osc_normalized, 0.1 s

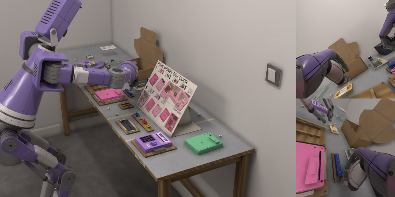R 605 70 43, 0 -1 -100, 57 82 0, 1, tips 18 35 107, 18 59 108, 7 44 74, -10 41 66. L 536 281 90, 71 6 -71, -70 -6 -71, 11, tips 15 -34 125, 21 -60 125, 1 -61 127, -13 -60 122. Base. Camera -345 -2072 1122, 40 81 -44, 90 -45 0

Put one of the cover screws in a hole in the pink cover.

[-0.002, 0.022, -0.011, 0.000, 0.000, 0.000, 0.97, 0.000, 0.000, 0.000, 0.000, 0.000, 0.000, 0.000, 0.000, 0.000, 0.000, 0.000, 0.000, 0.000, 0.000, 0.000, 0.000, 0.000, 0.000, 0.75, 0.000, 0.000, 0.000, 0.000, 0.000, 0.000, 0.000, 0.000, 0.000, 0.000, 0.000, 0.000, 0.000, 0.000, 0.000]
